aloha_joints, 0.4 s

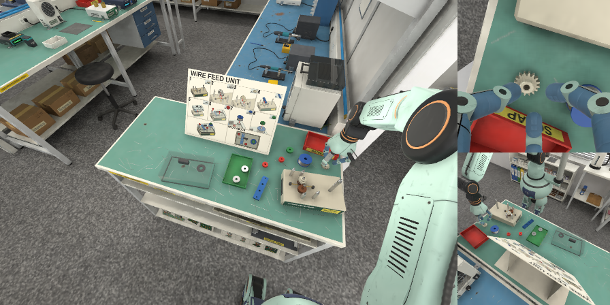R joints 4 43 83 2 46 -88, 567 -36 877, 0 1 -100, 11 99 1, 30, tips 0 -23 146, 19 11 146, -20 12 146. Torso joints 284. Base. Camera 41 232 1525, 55 18 -82, 31 -95 0
[0.065, 0.756, 1.446, 0.027, 0.809, -1.542, 0.21, 0.000, -0.023, 0.146, 0.019, 0.011, 0.146, -0.020, 0.012, 0.146, 0.284, 0.000, 0.000, 0.000]

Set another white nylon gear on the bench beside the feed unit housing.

[-0.010, 0.535, 1.698, 0.012, 0.777, -1.559, 0.21, 0.000, -0.023, 0.147, 0.020, 0.011, 0.146, -0.020, 0.012, 0.146, 0.284, 0.000, 0.000, 0.000]
